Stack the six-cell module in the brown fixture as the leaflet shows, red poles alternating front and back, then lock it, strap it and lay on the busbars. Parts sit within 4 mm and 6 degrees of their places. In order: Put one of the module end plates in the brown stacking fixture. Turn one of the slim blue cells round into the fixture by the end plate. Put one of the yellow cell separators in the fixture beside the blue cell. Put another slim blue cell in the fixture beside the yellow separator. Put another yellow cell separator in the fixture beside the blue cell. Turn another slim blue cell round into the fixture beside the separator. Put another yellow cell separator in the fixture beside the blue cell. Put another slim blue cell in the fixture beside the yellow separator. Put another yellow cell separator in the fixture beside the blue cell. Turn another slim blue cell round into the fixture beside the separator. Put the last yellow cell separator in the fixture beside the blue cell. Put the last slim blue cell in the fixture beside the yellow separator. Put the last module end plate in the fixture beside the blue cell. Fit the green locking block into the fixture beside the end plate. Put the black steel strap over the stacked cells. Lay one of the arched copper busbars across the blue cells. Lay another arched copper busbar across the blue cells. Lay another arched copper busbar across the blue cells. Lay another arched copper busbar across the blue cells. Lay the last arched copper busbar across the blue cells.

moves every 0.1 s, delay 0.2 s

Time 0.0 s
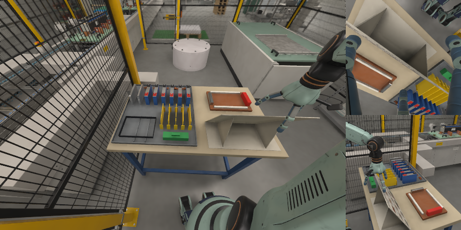C550 R609590329500600500401500486142t500418647i571541647m429541647e557507263

hold
R500496500
R500488501e500489499
R500480501501500500500e501478500
R500476503e502472499
R499481503e502475500
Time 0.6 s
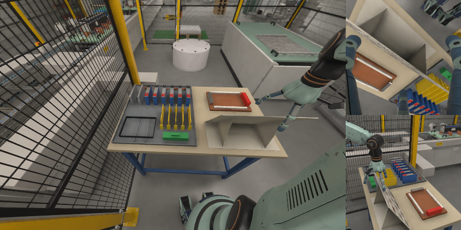C550 R609588330500600501401500486142t500418647i571541647m429541647e556506263

R500485500e503478501
R501494497499500500500e502487501
hold
R500502498
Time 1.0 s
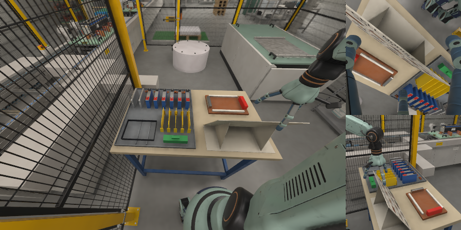C550 R609590330500600500401500486142t500418647i571541647m429541647e557505263

hold
R500498499
hold
B506503496
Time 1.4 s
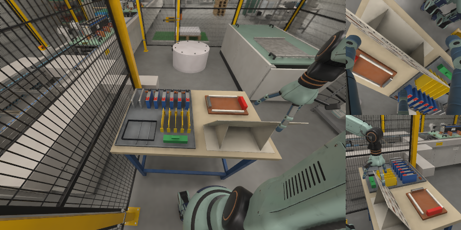C550 R609590330500600500401500486142t500418647i571541647m429541647e557505264

B517508489
B530515480
B542520472
B549523468
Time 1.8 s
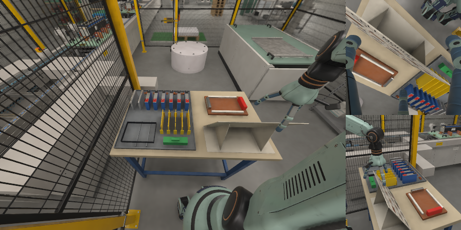C550 R609590330500600500401500486142t500418647i571541647m429541647e556506265

B553524466
B551524466
B544521470
B534516477
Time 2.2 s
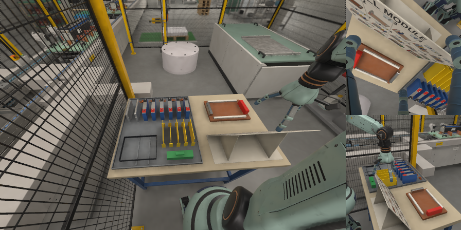C550 R609590330500600500401500486142t500418647i571541647m429541647e559505261

B521510486
hold
hold
hold
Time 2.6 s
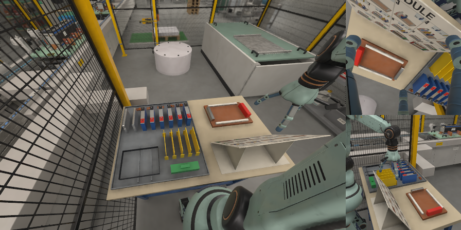C550 R609591330500600499401500486142t500418647i571541647m429541647e558505262

hold
hold
hold
hold
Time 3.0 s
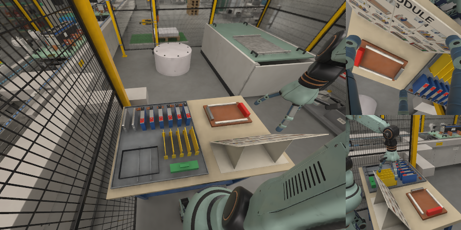C550 R609590330500600500401500486142t500418647i571541647m429541647e557505263

R499500499500501500500t500501500i499500500m501500500
R492502502500504500500t500512500i490494500m510494500
R482505504501508500500
R466508507501515500500t500511500i491495500m509495500
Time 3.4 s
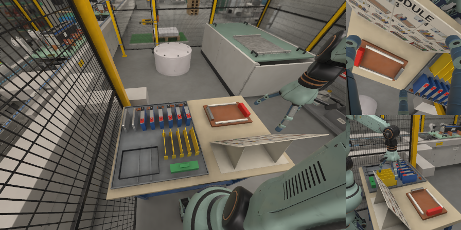C550 R607591330500600500401500489142t500421647i568539647m432539647e557505263

R453511510501522501500t500507499i491495499m509495499
R447513511502525501500t500506500i491495500m509495500
R445514512502526501500t500505500i491495500m509495500
R444514512502527502500t500506500i490494500m510494500
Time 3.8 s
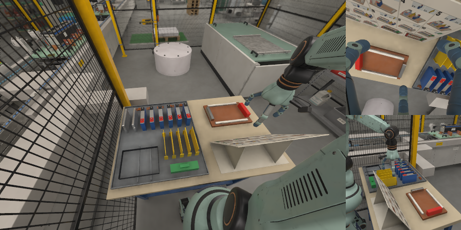C550 R589595334501600502402500518113t500434647i555532647m445532647e553504259

R443514512502527503500t500507500i490494500m510494500
R444514511502526503500t500508500i490494500m510494500
R443514512502527503500t500508500i490494500m510494500
R443514512502527503500t500508500i490494500m510494500
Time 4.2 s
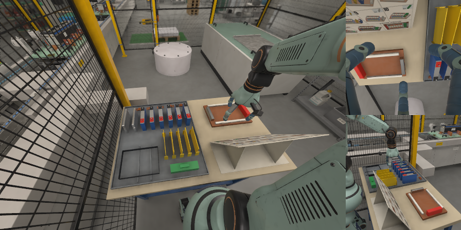C550 R565602340500600504417498555091t500442647i544525647m456526647e550504259

R443514512502527503500t500508500i490494500m510494500
R442515512502527503500t500508500i489494500m511494500
R444515512502526504500t500511500i489494500m511494500
R443514512501526504500t500512500i490494500m510494500
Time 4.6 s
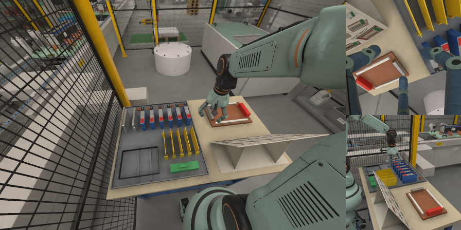C550 R540608345500600507446494584067t500452647i533519647m467519647e548505264

R443514513501527504500t500512500i495497500m505497500
R444514512502527504500t500512500i496498500m504498500
R443514512502526504500t500506499i498499499m502499499
R443514512502526505500t500508497i488493495m512493495
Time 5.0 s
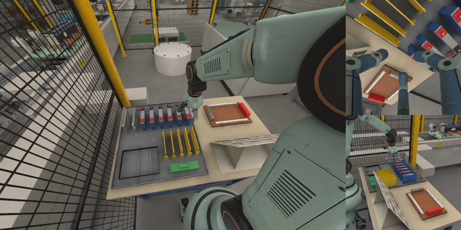C550 R516614350500600510483490598044t500466647i524514647m476514647e542508273

R443515513502527505500t500505500i499499500m501499500
R443515513502527505500t500506498i492496497m508496497
R443515513501526505500t500513496i486492493m514492493
R444514513501526505500t500500501i504502501m496502501
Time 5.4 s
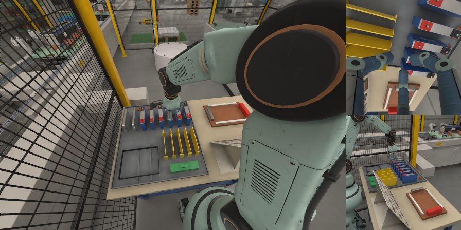C550 R494619355499599512518488598030t500473646i518510645m482511645e534512281

R444514512501526505500
R443515512502526505500i512507505
R443515513502526505500
R443515513501526505500
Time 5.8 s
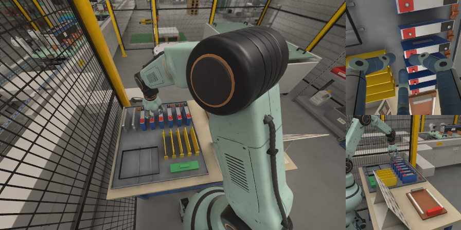C550 R467626361498599515559489580032t500475646i520512646m480512646e516523293

R443515513501527506500
R444515513502526506500
R445516512502526506500
R445517512502526506500
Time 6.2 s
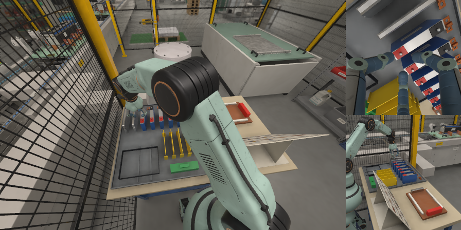C550 R443632367497598517586493551036t500474647i522513646m478513646e501538299

R449516512501523505500
R462512509501517504500
R476509506501511503500
R489504503501505502500
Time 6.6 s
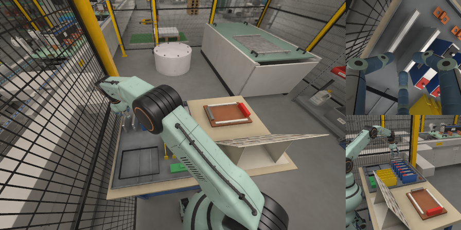C550 R422639371497598519598499519036t500474647i522513646m478513646e487558303

R496501501
hold
hold
R502505504
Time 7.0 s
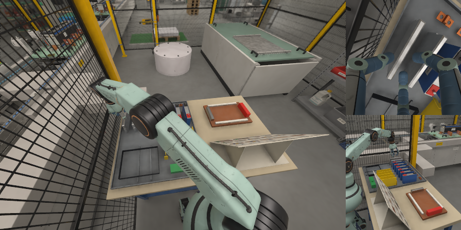C550 R418640372497598520599500514036t500474647i522513646m478513646e485562304

R503511506501501499500
R503519507
R502523505
R501522503
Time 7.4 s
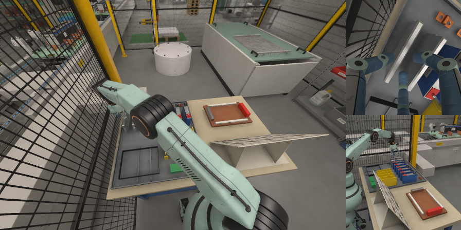C550 R419643374498598521599499513036t500474647i522513646m478513646e485563304

R500515501500500500500
R500508500
R500502500
R500500500
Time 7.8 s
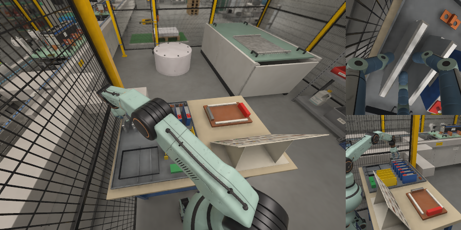C550 R420651375498598521599499513036t500474647i522513646m478513646e484568306

Rt500512500i490494500m509495500
hold
Rt500512500i490494500m510495500
Rt500502498i497498498m502499498
Rt500513492i485490490m514491491
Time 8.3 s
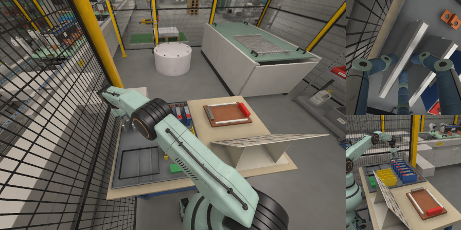C550 R420651375498598521599499513021t500482647i516509647m484510647e484568306

Rt500524484i473483478m526483479
Rt500530480i470480473m530481474
Rt500530480i478481479m521482480
Rt500531480i480480481m520481482
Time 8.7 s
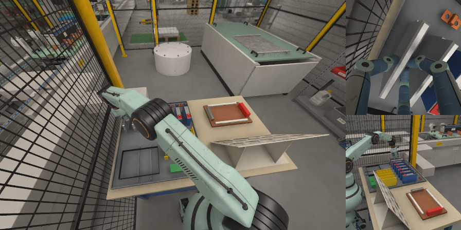C550 R420652375498598521599499513008t500484646i505508642m494508642e484568306

Ri481480481m523482478
Ri481479482
hold
Ri482478481m523482478
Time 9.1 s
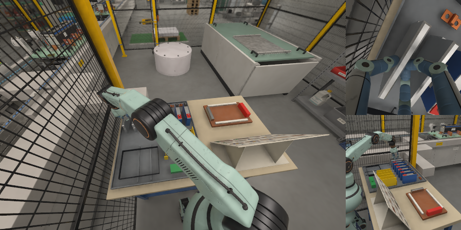C550 R420652375498598521599499513007t500484646i505508642m495508642e484568306

hold
hold
R500497499i482477481m523482478
hold
